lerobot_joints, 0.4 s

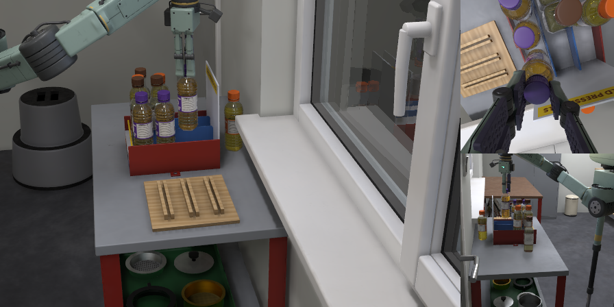R joints 77 110 -67 79 107 -115 -136, 658 -295 261, 0 0 -100, 56 83 0, 28. Torso joints 612. Base. Camera 61 -1822 816, 38 82 -43, 91 -42 0
{"j1.pos": 76.7, "j2.pos": 109.9, "j3.pos": -67.2, "j4.pos": 78.9, "j5.pos": 106.9, "j6.pos": -114.9, "j7.pos": -136.1, "grip.pos": 23, "t1.pos": 611.9, "forward.pos": 0.0, "left.pos": 0.0, "turn_left.pos": 0.0}

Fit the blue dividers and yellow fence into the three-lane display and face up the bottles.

{"j1.pos": 80.2, "j2.pos": 109.0, "j3.pos": -71.7, "j4.pos": 85.2, "j5.pos": 108.3, "j6.pos": -108.9, "j7.pos": -134.1, "grip.pos": 16, "t1.pos": 611.6, "forward.pos": -0.1, "left.pos": 0.0, "turn_left.pos": 0.0}
